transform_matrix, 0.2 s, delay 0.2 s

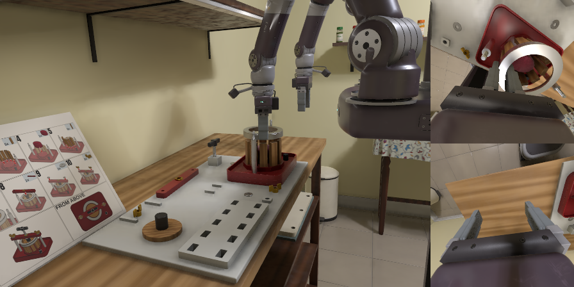R 323 -433 1029, 0 0 -100, 0 100 0, 94. L 371 -22 999, 1 -1 -100, 31 -95 1, 18. Base. Camera 80 936 1222, 42 -88 -24, -91 -42 -5
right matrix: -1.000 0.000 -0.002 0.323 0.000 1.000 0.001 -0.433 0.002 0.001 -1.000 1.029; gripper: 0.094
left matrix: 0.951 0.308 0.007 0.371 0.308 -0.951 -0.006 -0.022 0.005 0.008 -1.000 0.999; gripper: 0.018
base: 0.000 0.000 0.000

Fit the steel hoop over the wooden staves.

right matrix: -1.000 0.000 -0.001 0.323 0.000 1.000 0.000 -0.433 0.001 0.000 -1.000 1.029
left matrix: 0.951 0.309 -0.009 0.372 0.309 -0.951 -0.010 -0.023 -0.012 0.007 -1.000 0.990; gripper: 0.000
base: 0.000 0.000 -0.001
